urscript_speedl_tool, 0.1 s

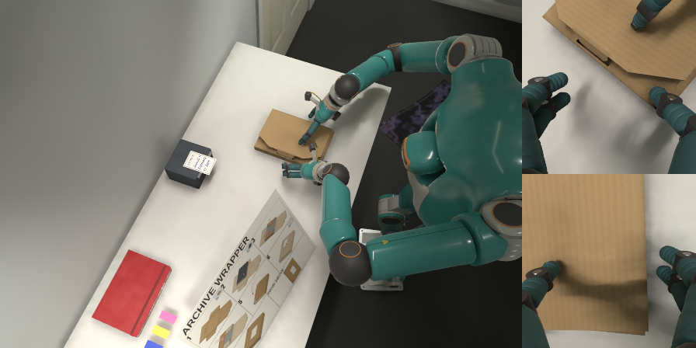R 138 1196 753, -40 91 -2, 39 19 90, 105, tips 0 -62 146, 12 60 147, -12 60 147. L 106 1186 605, -32 78 53, 94 20 28, 86, tips 0 52 146, 12 -50 147, -12 -50 146. Base. Camera 1239, -2 90 44, 100 2 0

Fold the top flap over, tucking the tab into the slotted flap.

speedl(in_tool([0.000, 0.000, 0.000, -0.05, -0.02, -0.01]), a=5) # right
rq_move(42) # right
set_thumb([0.000, 0.000, 0.000]) # right
set_index([0.000, 0.000, 0.000]) # right
set_middle([0.000, 0.000, 0.000]) # right
speedl(in_tool([0.000, 0.000, 0.000, 0.00, 0.00, 0.00]), a=5) # left
rq_move(81) # left
set_thumb([0.000, 0.000, 0.000]) # left
set_index([0.000, 0.000, 0.000]) # left
set_middle([0.000, 0.000, 0.000]) # left
set_base([0.000, 0.000, 0.00])
